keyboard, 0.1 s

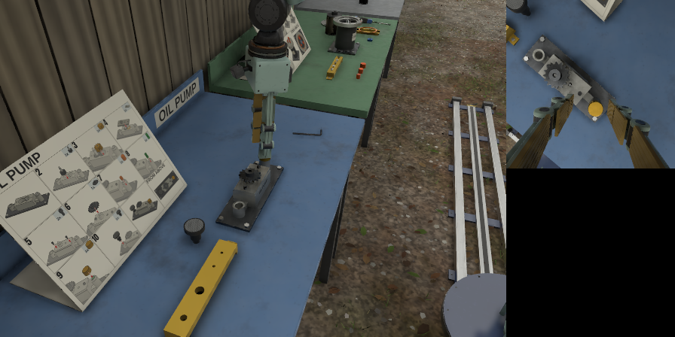R 18 581 892, -5 100 -4, -22 3 98, 69. Camera 700, 0 60 80, 100 1 0

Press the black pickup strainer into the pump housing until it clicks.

> a12 r3 s20 k2 q3 j3
